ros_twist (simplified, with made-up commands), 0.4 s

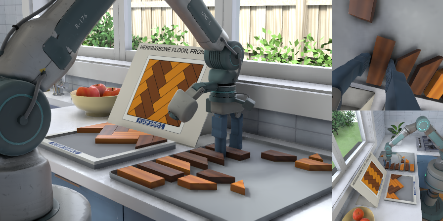R 600 169 18, -1 0 -100, -97 -23 1, 44. Base. Camera -115 -853 379, 47 86 -20, 88 -48 -1

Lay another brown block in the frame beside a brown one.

twist: {linear: {x: 0.000, y: -0.001, z: 0.001}, angular: {x: 0.00, y: 0.00, z: 0.00}}
gripper: {position: 0.035}
cmd_vel: {linear: {x: 0.000, y: 0.000}, angular: {z: 0.000}}
